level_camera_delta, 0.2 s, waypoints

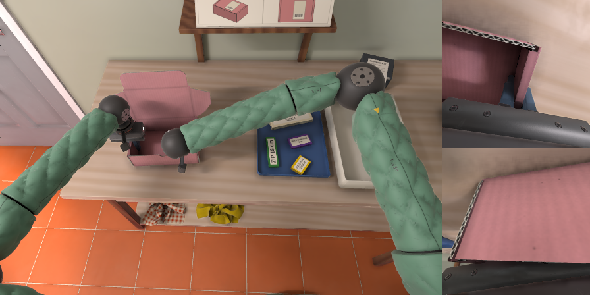R -128 834 539, 11 81 58, -98 17 -4, 0. L -337 836 514, 0 100 0, -100 0 -3, 9. Base. Camera 856, -3 86 52, 100 3 0

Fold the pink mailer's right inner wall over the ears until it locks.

R505516502502500500501 L494500501500500500497 B500500500
